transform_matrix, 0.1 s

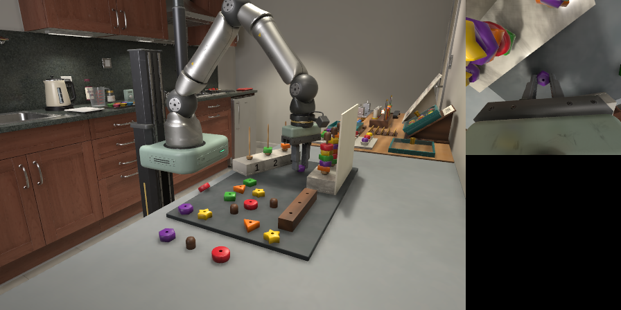R 527 -70 35, 0 0 -100, -53 -85 0, 25. Base. Camera 761 -892 314, -47 84 -28, 87 49 -2
matrix: 0.851 -0.526 0.002 0.527 -0.526 -0.851 0.001 -0.070 0.001 -0.002 -1.000 0.035; gripper: 0.025
base: 0.000 0.000 0.000

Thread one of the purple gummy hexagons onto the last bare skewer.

matrix: 0.860 -0.511 0.002 0.510 -0.511 -0.860 0.001 -0.076 0.001 -0.002 -1.000 0.075; gripper: 0.021
